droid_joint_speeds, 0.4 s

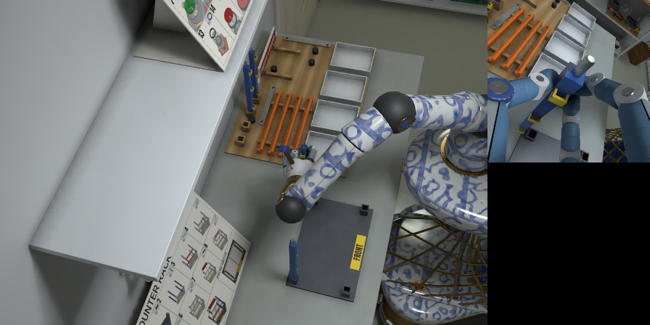R joints -37 52 10 75 128 -107 53, 490 160 269, 6 -91 -41, -100 -7 1, 9, tips 0 -19 146, 7 6 143, -6 6 143. Torso joints 576. Base. Camera 287 1074 1684, 21 -50 -84, -96 -28 -8

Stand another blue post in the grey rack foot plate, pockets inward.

[-0.03, -0.09, 0.02, 0.20, 0.05, 0.04, 0.16, 1.00, 0.000, 0.000, 0.000, 0.000, 0.000, 0.000, 0.000, 0.000, 0.000, 0.000, 0.000, 0.000, 0.000]
